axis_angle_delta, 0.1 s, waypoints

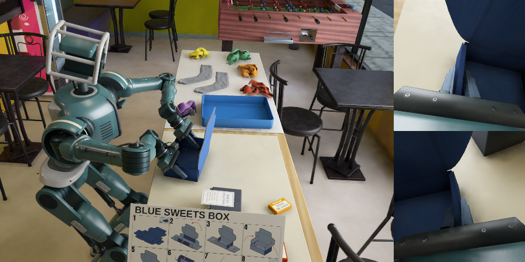R 443 -69 40, 69 -5 -72, -10 -99 -3, 9. L 468 136 52, 69 -12 -71, -14 -99 3, 21. Base. Camera 627 -1170 964, -10 84 -54, 99 14 3

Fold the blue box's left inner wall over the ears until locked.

right position: 0.2 -0.4 -1.4; rotation: -0.60 -0.60 -0.53 1.6; gripper: 0.0
left position: 0.6 0.5 -0.5; rotation: 0.66 0.00 0.75 2.5; gripper: 0.0
base: 0.0 0.0 0.1
